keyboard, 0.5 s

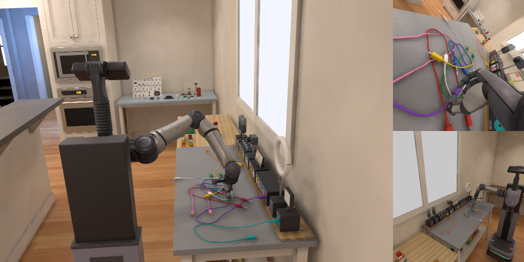R 118 745 1358, 0 100 0, -7 0 100, 11, tips 14 22 91, 14 56 92, 5 36 62, -8 34 55. Base. Camera 1582, -1 29 96, 100 4 0

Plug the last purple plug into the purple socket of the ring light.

> d3 f27 x3 thumb 0 0 -1 index 0 -5 -1 middle 0 1 0 ring 0 -1 0
